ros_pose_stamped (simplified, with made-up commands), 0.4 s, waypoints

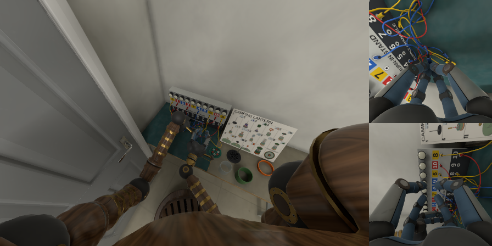R 511 -222 216, 81 -59 0, 42 58 -70, 36, tips 0 -28 179, 28 0 179, 0 28 179, -30 1 180. L 652 -98 145, 43 -14 -89, -88 13 -45, 0, tips 0 10 180, 12 -3 181, -1 -6 182, -10 3 181. Base. Head -10 54. Camera 105 -14 945, 57 -11 -81, -18 -98 0
right_pose: {position: {x: 0.5109, y: -0.2221, z: 0.2158}, orientation: {x: -0.053, y: 0.706, z: -0.458, w: 0.537}}
right_gripper: {position: 0.0356}
right_thumb: {thumb_x: 0.0000, thumb_y: -0.0275, thumb_z: 0.1791}
right_index: {index_x: 0.0276, index_y: 0.0003, index_z: 0.1790}
right_middle: {middle_x: 0.0001, middle_y: 0.0277, middle_z: 0.1789}
right_ring: {ring_x: -0.0296, ring_y: 0.0007, ring_z: 0.1796}
left_pose: {position: {x: 0.6522, y: -0.0982, z: 0.1453}, orientation: {x: -0.630, y: 0.740, z: -0.199, w: 0.123}}
left_gripper: {position: 0.0000}
left_thumb: {thumb_x: 0.0000, thumb_y: 0.0103, thumb_z: 0.1799}
left_index: {index_x: 0.0116, index_y: -0.0028, index_z: 0.1814}
left_middle: {middle_x: -0.0008, middle_y: -0.0056, middle_z: 0.1817}
left_ring: {ring_x: -0.0102, ring_y: 0.0025, ring_z: 0.1812}
base: {forward: 0.0000, left: 0.0000, turn_left: 0.000}
head: {pan: -0.183, tilt: 0.948}

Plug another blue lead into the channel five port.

right_pose: {position: {x: 0.5109, y: -0.2223, z: 0.2150}, orientation: {x: -0.054, y: 0.706, z: -0.460, w: 0.536}}
right_gripper: {position: 0.0353}
right_thumb: {thumb_x: 0.0000, thumb_y: -0.0276, thumb_z: 0.1791}
right_index: {index_x: 0.0282, index_y: 0.0003, index_z: 0.1790}
right_middle: {middle_x: 0.0001, middle_y: 0.0273, middle_z: 0.1789}
right_ring: {ring_x: -0.0279, ring_y: 0.0011, ring_z: 0.1794}
left_pose: {position: {x: 0.6565, y: -0.1018, z: 0.1552}, orientation: {x: -0.527, y: 0.808, z: -0.258, w: 0.058}}
left_thumb: {thumb_x: 0.0000, thumb_y: -0.0198, thumb_z: 0.1579}
left_index: {index_x: -0.0324, index_y: 0.0002, index_z: 0.1454}
left_middle: {middle_x: 0.0002, middle_y: 0.0384, middle_z: 0.1467}
left_ring: {ring_x: 0.0338, ring_y: -0.0005, ring_z: 0.1452}
base: {forward: -0.0001, left: -0.0001, turn_left: 0.000}
head: {pan: -0.182, tilt: 0.947}
